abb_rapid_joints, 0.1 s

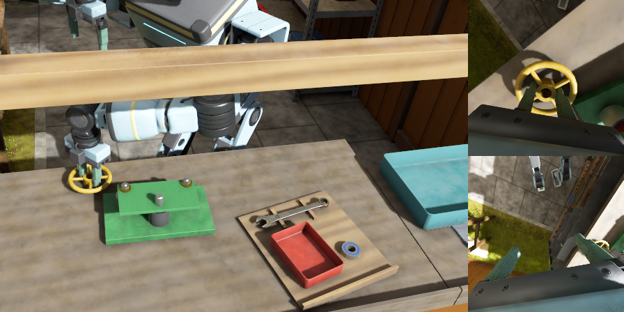R joints 124 28 -59 120 -65 115 -80, 348 -112 1124, 0 0 -100, 0 100 0, 110. L joints 119 26 -99 86 -88 82 -114, 557 121 894, 1 -1 -100, -12 99 -1, 36. Torso joints 403. Base. Camera 1189 995 1848, -64 -44 -63, -62 78 10
T_ROB_R: MoveAbsJ [124.2,27.9,-59.0,119.9,-65.2,115.4,-80.4], vmax, fine, tool0;
T_ROB_R: g_MoveTo 110.0;
T_ROB_L: MoveAbsJ [119.3,25.8,-99.1,86.0,-87.6,81.6,-113.6], vmax, fine, tool0;
T_ROB_L: g_MoveTo 35.7;
Set_torso [403.0];
Set_base [0.0,0.0,0.0];

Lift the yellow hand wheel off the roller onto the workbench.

T_ROB_L: MoveAbsJ [119.3,26.0,-99.1,86.3,-87.6,81.6,-113.4], vmax, fine, tool0;
T_ROB_L: g_MoveTo 55.7;
Set_base [-0.2,0.0,0.0];
